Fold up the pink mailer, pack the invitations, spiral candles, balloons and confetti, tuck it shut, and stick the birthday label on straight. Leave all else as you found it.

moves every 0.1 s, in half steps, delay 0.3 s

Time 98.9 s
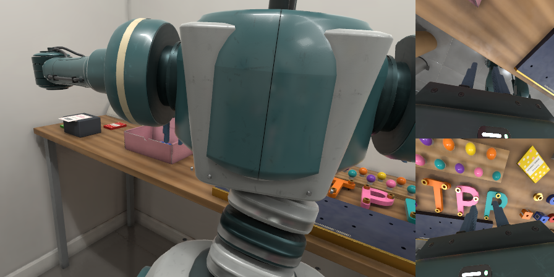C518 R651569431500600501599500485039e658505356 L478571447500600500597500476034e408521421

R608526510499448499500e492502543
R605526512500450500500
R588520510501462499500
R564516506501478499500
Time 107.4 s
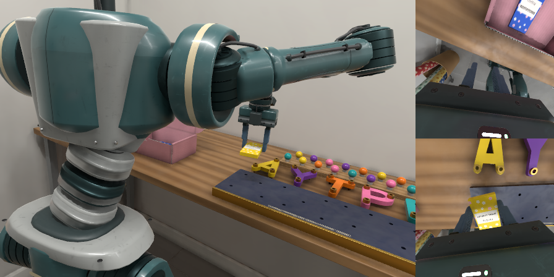C518 R539574454500600500592500461053e577498393 L418571489500600500592500460034e344521476

B505537489
B504536490
B504535490
B504533490
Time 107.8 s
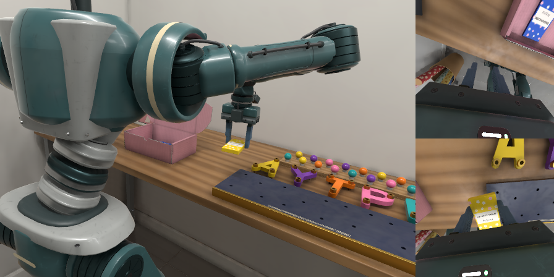C518 R526574460500600500591500458053e562498397 L407571499500600500590500457034e333521488

B504532491
B504530492
B504529492
B503527492
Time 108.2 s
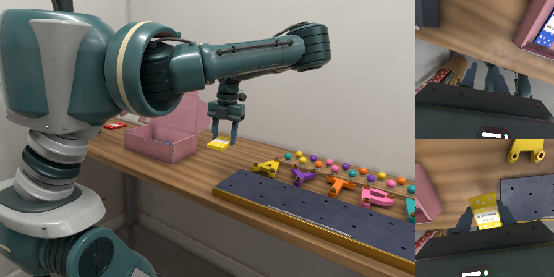C518 R516574465500600500589500455053e550498401 L398571507500600500589500454034e323521499

B503525493
B503522494
B503520494
B502518495
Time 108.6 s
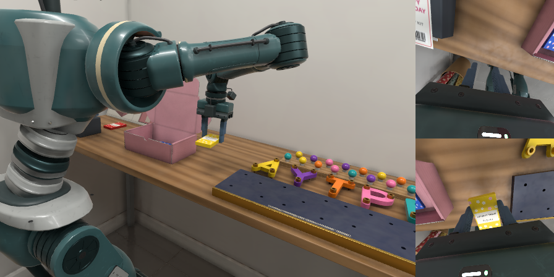C518 R507575470500600500588500453053e539498405 L390571515500600500588500452034e315521509

B502515495
B501513496
B501511497
B501508498
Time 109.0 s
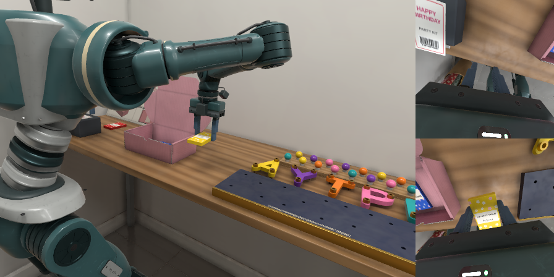C518 R501575473500600500587500451053e532498408 L385571521500600500587500451034e310521515

B501506498
hold
hold
hold
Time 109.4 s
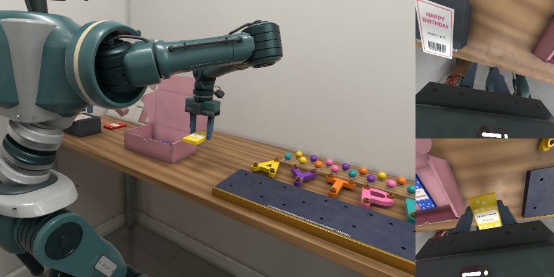C518 R498574475500600500587500450053e528498410 L382571523500600500586500450034e307521519

hold
hold
R471500527 L505506532500502500540
R440502556 L512512571500502500540
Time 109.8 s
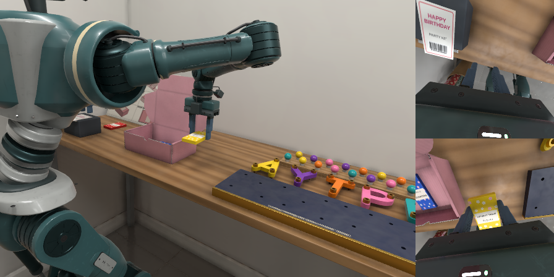C518 R497574475500600500587500450053e528498410 L381571524500600500586500450034e307521520

R416506581 L517518606500504500540
R407506591500502500500e454490622 L520522626500504500538
R401504594e441492624 L522522635500504500500
R400504595501502501500e433498616 L524522637500506500500
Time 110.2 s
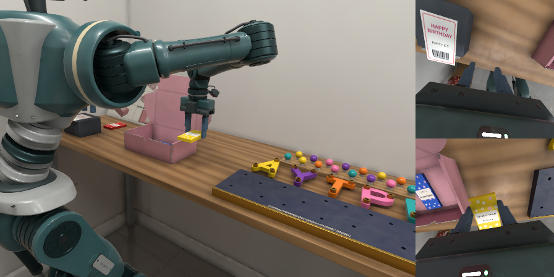C518 R491575481500600500587500450053e526498418 L383572531500600500586500449047e308521521

R398506596501502501500 L525522638501506499500
R405514592 L523522634501504499500
R430552572 L517516609
R461592546 L513510579503502500500
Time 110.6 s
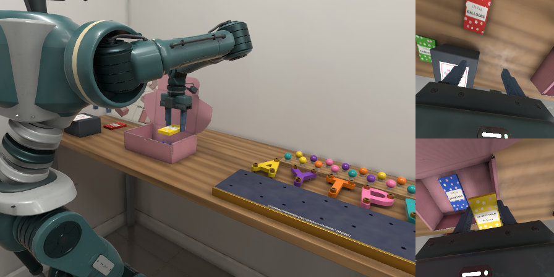C518 R471576500500600499586500449053e514496444 L387576558500600499584500446083e319524527

R486600523e472556532 L508504544
R499582510
R503552503
R504528499
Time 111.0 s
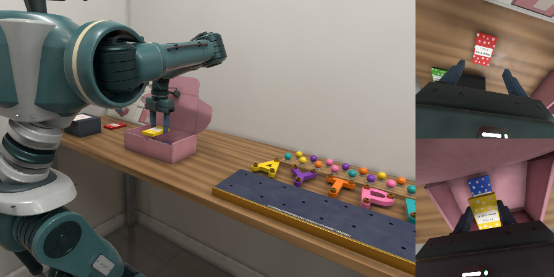C518 R456586515500600499586500449053e500505461 L391580581500600499583499444085e334526532

R503510500
hold
hold
hold
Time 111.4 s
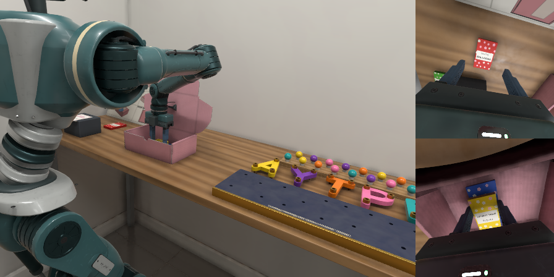C518 R456598516500600500586500449053e498512463 L391580583500600500583500444085e335526532

R500500500500500500515
R500500500500500500514
hold
hold
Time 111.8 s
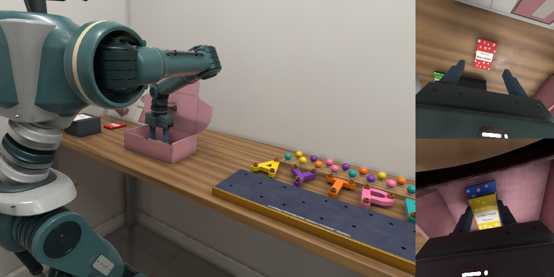C518 R456599516500600500586500449053e498512463 L391580583500600500583500444085e335526532

R500482500 L501516501500500500497e500496500
R500452500 L501544501500500500507e504512499
R508420494500502500489 L499572501e504524496
R522398485 L497592500
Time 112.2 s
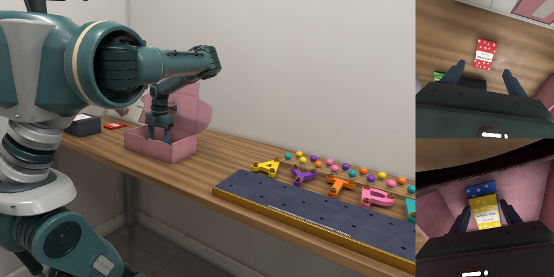C518 R456599516500600500586500449067e498512463 L391580583500600500583500444085e335526532

R545410465499502501500 L497586500
R573444442497506506500e565464427 L501562499
R586476428493518519500e578488408 L500534500501500499462
R584490428489534531500 L500512500
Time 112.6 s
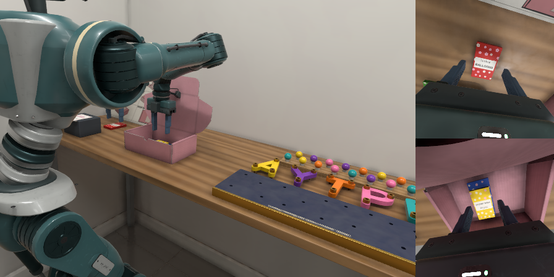C518 R459581514500600500585500448056e502504459 L391596583500600499583500444082e337530532

R575494431485546541500
R571492432484550546500
R571490435484550546500
R572488437485550544500
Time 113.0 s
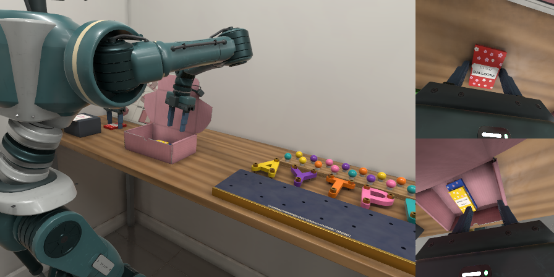C518 R476576500483599497574510434056e517500441 L391602583500600500583500444064e338534531

R572488437485550544500e524524401 L500500500
R573488439484550546500
R576486448484548546500 L500486500
R581486459485548544500 L500460500
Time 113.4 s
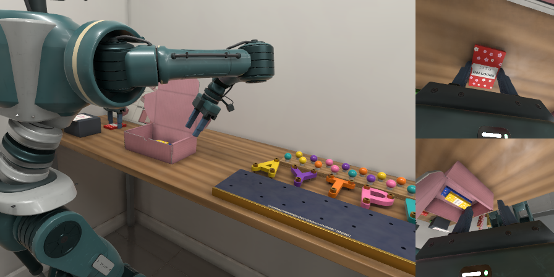C518 R491573487451587499540521411056e528508417 L391602583500600500583500444056e338534531

R575488495485550544500 L501440501
R560492547485550544500 L500434500
R547494590485548544500e495546568 L501450501
R540496605485550544500e490562571 L499476501
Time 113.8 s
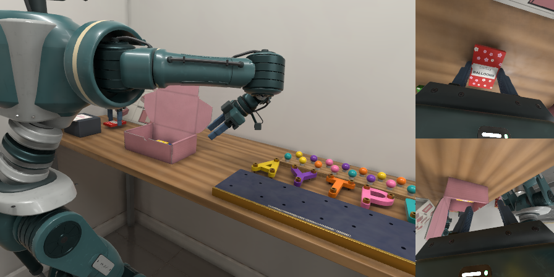C518 R507570477427567513498517401056e530513400 L391597583501600500583500444056e337532531

R532498608487546540500e483568572
R519500616491536533500e472566587
R499502608493524521500e467550583
R477508584496512510500e471536564
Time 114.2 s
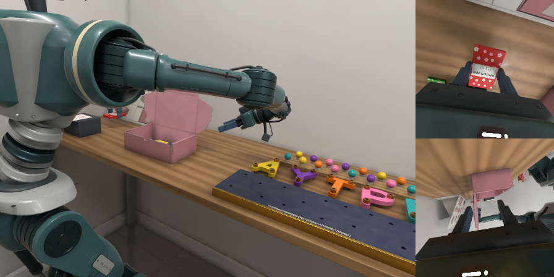C518 R517569495417543535461499408056e529522410 L391588583500600500583500444056e336528532

R474506553e481524537 L500500500
R483502526
R496500507
hold
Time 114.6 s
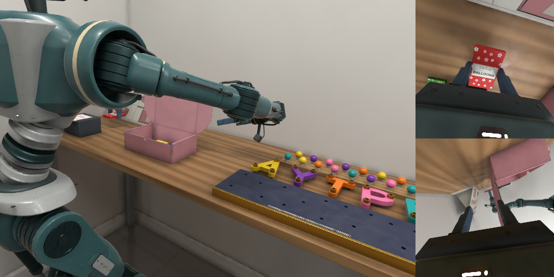C518 R516569514417534545449489415056e523533426 L391588583500600500583500444056e336529532

hold
L497464492
L495432476
L503432439
L517460402499498501500e462484491
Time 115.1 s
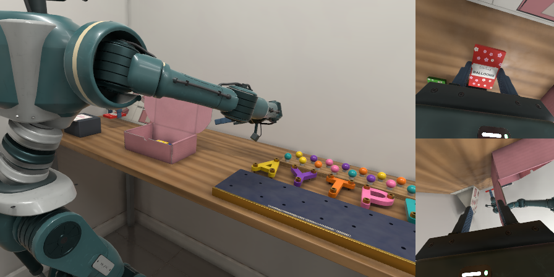C518 R515569516418534545449489415056e522535428 L391588583500600500583500444056e336529532

L525482382e467488491
L530492376
L539500376497498500500
L552502383
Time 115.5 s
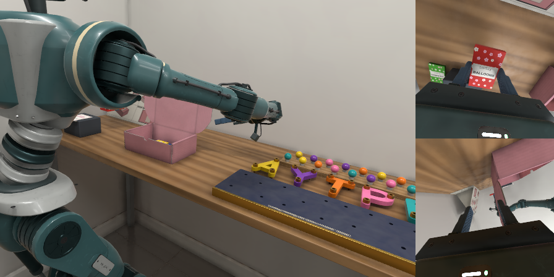C518 R515569516418534545449490415056e522535428 L392577571500600501583500444056e328525531

L576502401497498500500
L599500421
L612500430500498500500
L612500433500496500500e611504515
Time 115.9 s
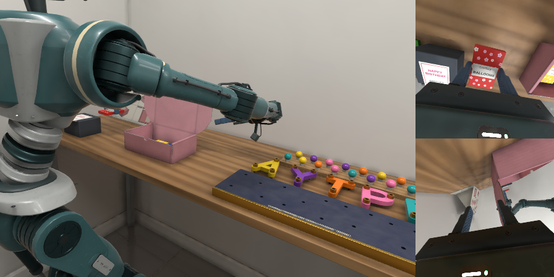C518 R515569516418534545449490415056e522535428 L400576546500600501584500445056e327525530

L612500433
L612500436
L612500436500498500500
L606506439
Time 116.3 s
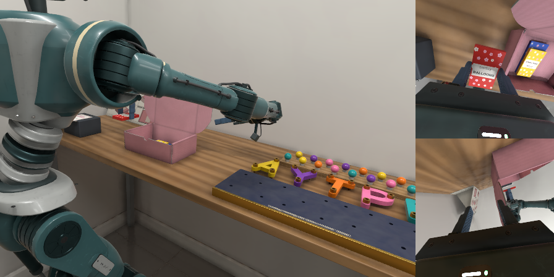C518 R515569516418534545449489415056e522535428 L422576530500600500585500447056e347528534

L587540453
L562576471
L534586488500500497500
L511574500
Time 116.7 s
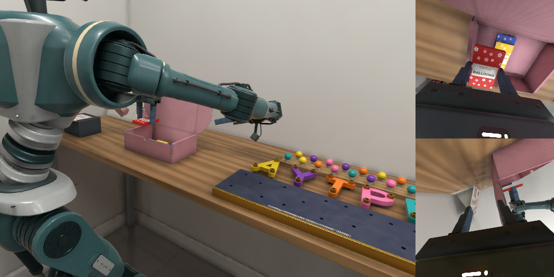C518 R515569516418534545449490415056e522535428 L445576517499600500585501448056e372529532

L501550504e497520494
L497530503e499506499
hold
L499504501
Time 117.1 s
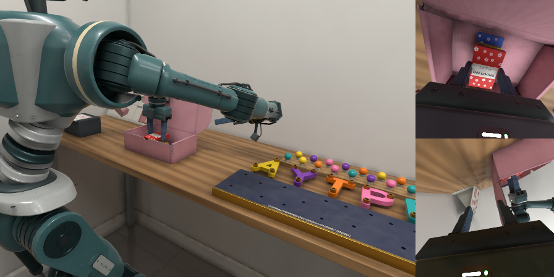C518 R515569516418534545449490415056e522535428 L454592513500600500586500448056e381537527

hold
hold
L500500500500500500514
hold
hold
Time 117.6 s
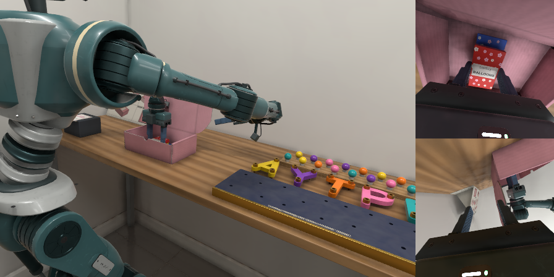C518 R515569516418534545449490415056e522535428 L454596514500600500585500448056e380538527

hold
L499482499
L497452497
L486424500
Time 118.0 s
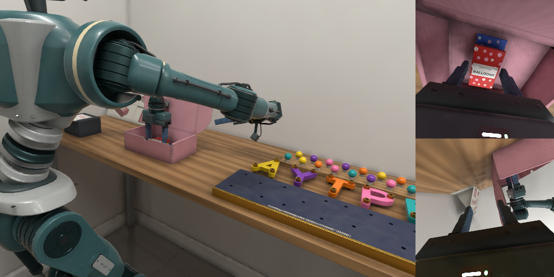C518 R515569516418534545449490415056e522535428 L454596514500600500586500448070e380538527

L468406508
L438422524
L410460544
L391490558501490501538e386490523
